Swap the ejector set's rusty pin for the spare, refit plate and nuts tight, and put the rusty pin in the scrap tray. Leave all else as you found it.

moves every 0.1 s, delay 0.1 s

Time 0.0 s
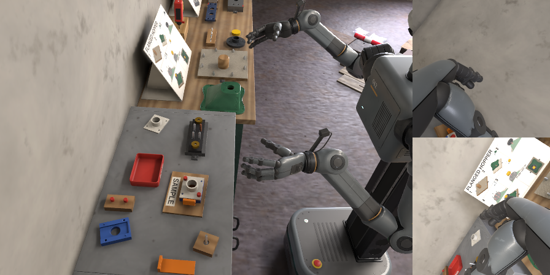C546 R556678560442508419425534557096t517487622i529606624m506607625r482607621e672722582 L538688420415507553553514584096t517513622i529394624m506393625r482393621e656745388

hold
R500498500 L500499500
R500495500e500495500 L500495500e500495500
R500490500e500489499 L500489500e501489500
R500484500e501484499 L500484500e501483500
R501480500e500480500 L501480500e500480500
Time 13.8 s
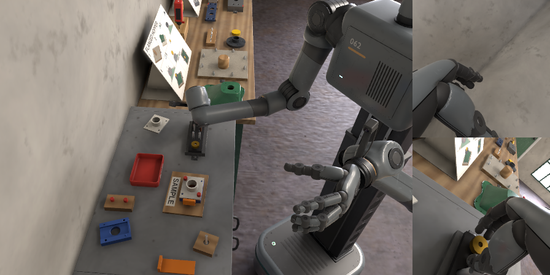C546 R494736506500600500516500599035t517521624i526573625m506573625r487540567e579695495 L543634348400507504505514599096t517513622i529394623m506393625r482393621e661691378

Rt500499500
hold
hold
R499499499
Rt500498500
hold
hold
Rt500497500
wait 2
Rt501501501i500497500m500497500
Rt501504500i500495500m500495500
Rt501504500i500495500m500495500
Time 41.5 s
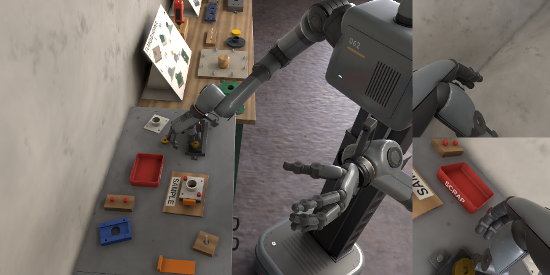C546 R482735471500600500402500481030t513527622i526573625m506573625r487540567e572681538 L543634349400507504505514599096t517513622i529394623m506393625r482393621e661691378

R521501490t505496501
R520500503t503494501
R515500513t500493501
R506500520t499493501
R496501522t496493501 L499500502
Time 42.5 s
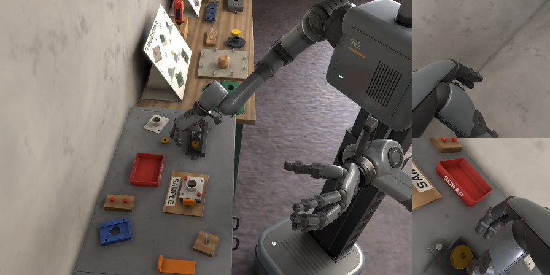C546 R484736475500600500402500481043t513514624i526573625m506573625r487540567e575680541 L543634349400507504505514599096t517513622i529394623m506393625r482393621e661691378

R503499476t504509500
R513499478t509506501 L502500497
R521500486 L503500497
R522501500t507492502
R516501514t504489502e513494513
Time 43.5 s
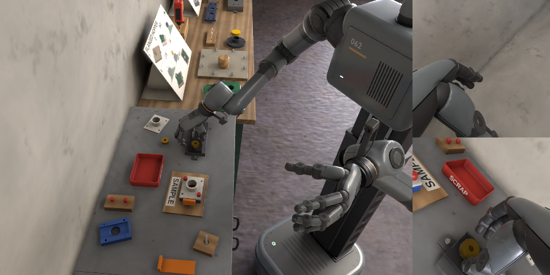C546 R488735475500600500402500481045t520511624i526573625m506573625r487540567e577680542 L543634349400507504505514599096t517513622i529394623m506393625r482393621e661691378

R484499486t496509500
R492499478t499512499 L501501497
R502499475t505513499 L501501497
R512499477t509510500 L501501497
R518498482t515510501 L502500497
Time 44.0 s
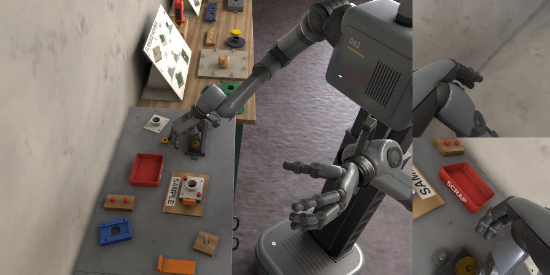C546 R483735471500600501402501481039t502518622i526573625m506573625r487540567e572681538 L543634349400507504505514599096t517513622i529394623m506393625r482393621e661691378

R521497489t521507501
R519498496t524504502 L504501494
R514498501t524498502
R505499504t523493503
R494499504499501500500t522495501
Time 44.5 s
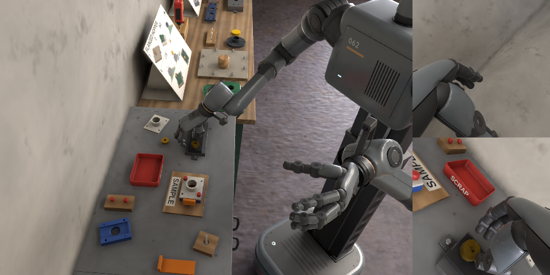C546 R489735474501600500402501480033t512524623i526573625m506573625r487540567e577680542 L543634349400507504505514599096t517513622i529394623m506393625r482393621e661691378

R482499501 L498501497
R478500495e484500493 L494502500
R481500486t507513499e484503489
R487500479t507522499e488506485 L495501500
R496499475t506531499e494508485
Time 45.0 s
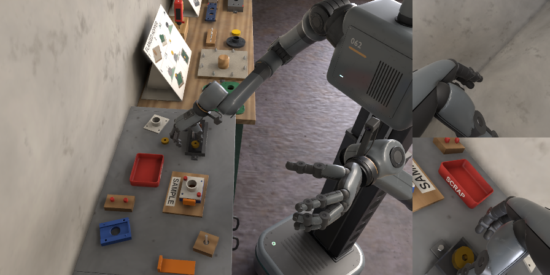C546 R485735474502600501402502480058t521499623i526573625m506573625r487540567e573680541 L544633349400507504505514599096t517513622i529394623m506393625r482393621e661691379

R503499474t506537498e500508488 L497503494
R507499484t505540496
R512500500t496522496
R514500515t492495501 L500499504
R509498522t490486503 L502497506
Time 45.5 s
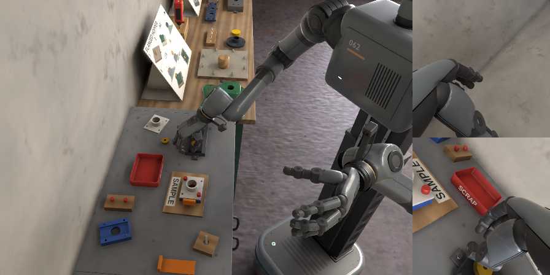C546 R489735467501600500402501481020t526537621i526573625m506573625r487540567e574682538 L543635347400507504505513599096t517513622i529394623m506393625r482393621e661691378

R498499522500501500500t492484503
R488502522t487482503
R481506517t483483502 L497501502
R478507510t482492500 L495499506
R482509496t488500499
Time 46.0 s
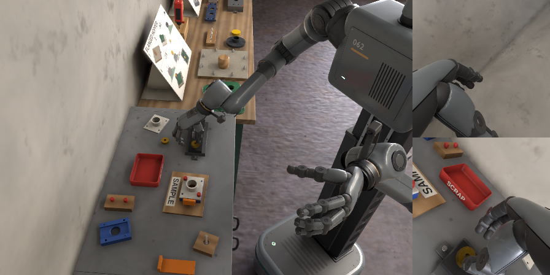C546 R486732474500600499402500482045t519512624i526573625m506573625r487540567e575679542 L544634348400506504505514599096t517513622i529394623m506393625r482393621e661691379

R490508485t492506499 L496500501
R502506477t498509499 L500502496
R512502478t505510500
R520502485499499501500t509509501 L503500496
R522502492t515505503e512500506 L503499497
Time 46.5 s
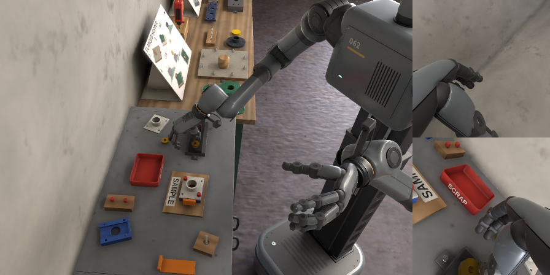C546 R484734470500600502402501482036t497521620i526573625m506573625r487540567e572682537 L542634349400507504505514599096t517513622i529394623m506393625r482393621e660691379

R519502500t519499504
R515502505t521495504 L503501495
R510504505t521495503
R504506506t517496502 L498501498
R501507505t514495502 L495501502
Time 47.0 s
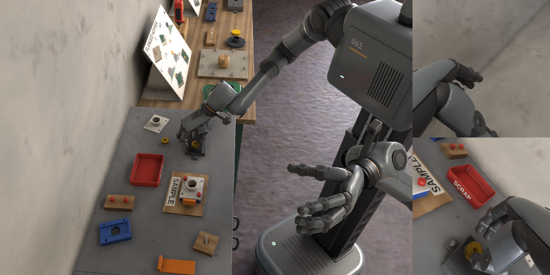C546 R491732472500600501402500480031t516526622i526573625m506573625r487540567e577680542 L545634347400507504505514599096t517513622i529394623m506393625r482393621e662691379

R500507504t510493502 L495500503
R501508503t505493501 L496500503
R502508502500501500500t503491501
Rt498491501
R502508500t496489502
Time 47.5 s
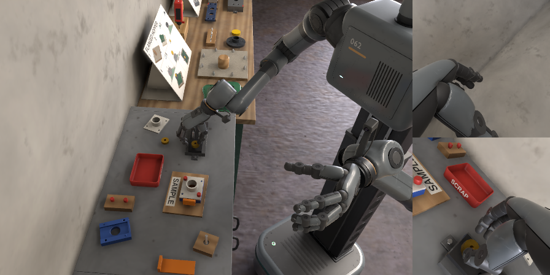C546 R491732474500600500402500481031t527525623i526573625m506573625r487540567e578679543 L543634349400507504505514599096t517513622i529394623m506393625r482393621e660692379

Rt494488502 L499500500
R501511500t493488502
R499512501t495487501
R495513507501500499500t493487501 L499500500
R489513510t493488501
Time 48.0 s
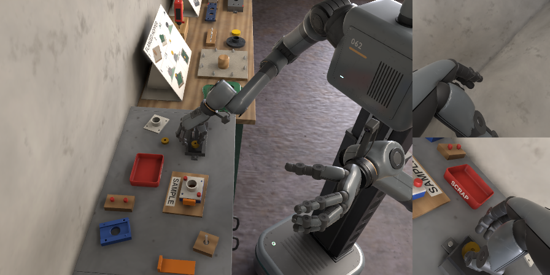C546 R490732473500600499402499481035t523522623i526573625m506573625r487540567e578679543 L544634348400507504505514599096t517513622i529394623m506393625r482393621e660691379

R484513507t492490501
R482513501t492494500 L497500502
R485512492t493499500
R492511485t495506500
R502510483t499513501
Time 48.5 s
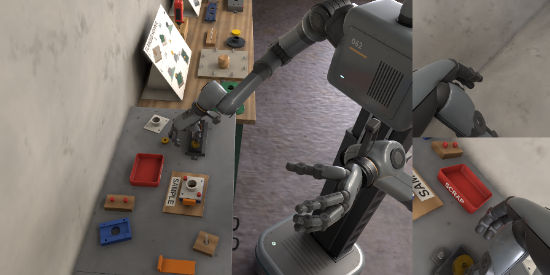C546 R483733472502600500402502482055t511502623i526573625m506573625r487540567e572680540 L544634349400507504505514599096t517513622i529394623m506393625r482393621e661691379

R510509485t504519501
R516509491t510522501
R517509498t513522500 L498501498
R514509508t513520500
R507509515t514515499
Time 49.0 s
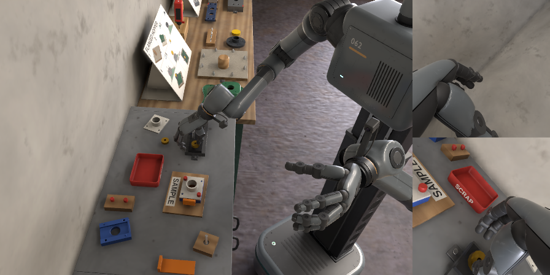C546 R490733469501600501402501481037t508519623i526573625m506573625r487540567e574682538 L544634349400507504505514599096t517513622i529394623m506393625r482393621e661691379

R496510517t513510500e506493512
R487510515t509506499
R480510510t505505500
R477511502t500507499
R480511492t496512499 L493502501
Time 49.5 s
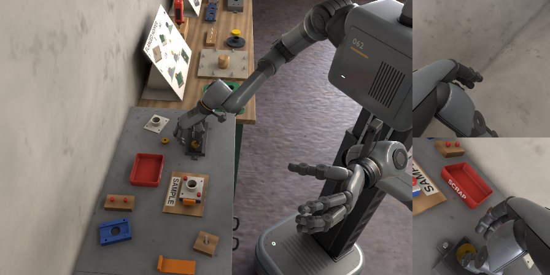C546 R487732474501600499402501481042t526515624i526573625m506573625r487540567e575679543 L545633348400506504505514599096t517513622i529394623m506393625r482393621e661691379

R487511486t495519498 L492502501
R496510483t498525497
R504510484t501530497
R511509489t505533496 L496502498
R513509498t509533496
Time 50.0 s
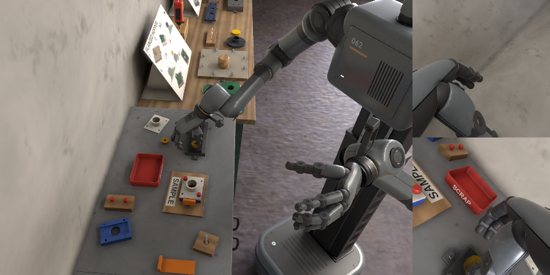C546 R487733469502600501402502481047t510510623i526573625m506573625r487540567e572681538 L544634349400507504505514599096t517513622i529394623m506393625r482393621e660692379

R510509506t511530495
R504509513t512524495
R493509516t510519495
R484509516t507514496
R477509509t503513497
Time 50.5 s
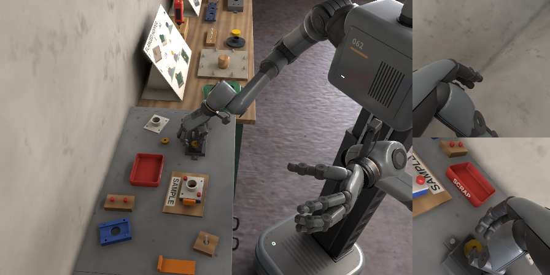C546 R491733473501600500402501481030t521527623i526573625m506573625r487540567e577680542 L545634348400506504505514599096t517513622i529394623m506393625r482393621e661691379

R474509501t500514497
R477510492 L492502501
R483510486t498525496 L491502501
R493510482t498532495e496506489
R502509483t501536494
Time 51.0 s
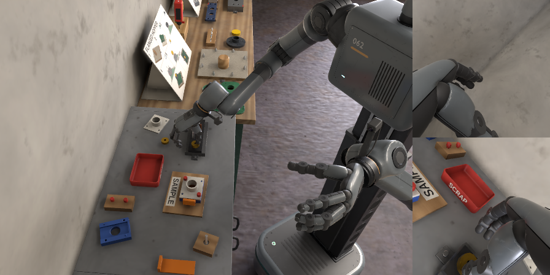C546 R485733471502600500402503481050t516507624i526573625m506573625r487540567e572680539 L545633349400506504505514599096t517513622i529394623m506393625r482393621e661691379

R509509488t506538493
R511508497t511538493
R509508506t514534492 L497502497
R502508512t514529493 L497502497
R492508515t512523493
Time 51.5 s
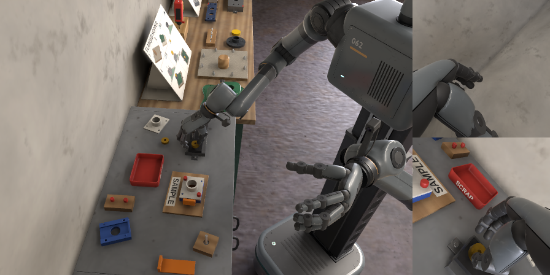C546 R492733471501600501402502482028t514528622i526573625m506573625r487540567e576680541 L544634349400506504505514599096t517513622i529394623m506393625r482393621e661691379

R483508514t508518494
R476508508t505516495 L493502500
R472509500t501517495 L492502501
R475509492t499521495
R482509486 L490502501
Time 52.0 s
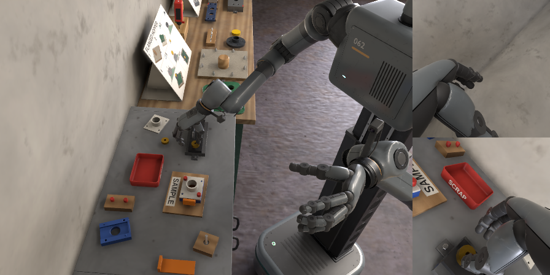C546 R487733473502600500402502481044t523513624i526573625m506573625r487540567e574679542 L546633348400506504505514599096t517513622i529394623m506393625r482393621e661691379

R492509482t499534493
R500509482t502538492
R507508487t506540492 L495503497
R511508496t510539491
R509507505t513534491e514497511 L496502497
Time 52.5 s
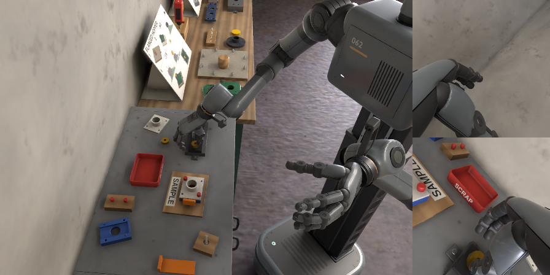C546 R489733469502600501402502481038t509519623i526573625m506573625r487540567e573681538 L544634349400507504505514599096t517513622i529394623m506393625r482393621e660691379

R504507511t513528492
R499507510t512522493
R496507508t508517495
R495507504t505513496
Rt503510497
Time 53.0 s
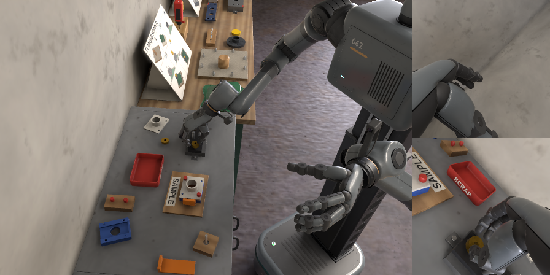C546 R493733473501600500402501481023t522533621i526573625m506573625r487540567e578679543 L545634348400507504505514599096t517513622i529394623m506393625r482393621e661691379

R495507501t501507498 L495502500
Rt500505499
R496505500t498503500 L495501500
R498501499t497501501
R500497498t497499501
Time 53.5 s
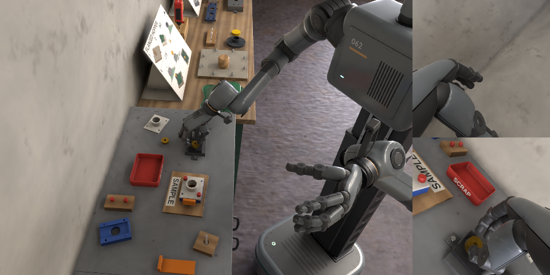C546 R493733473501600500402500481024t522532621i526573625m506573625r487540567e578679544 L544634348400507504505514599096t517513622i529394623m506393625r482393621e661692379

R501494497t496496501
R503493497t497494501
R503495498t498491501
Rt499492501
R500500499t499494501 L501501499
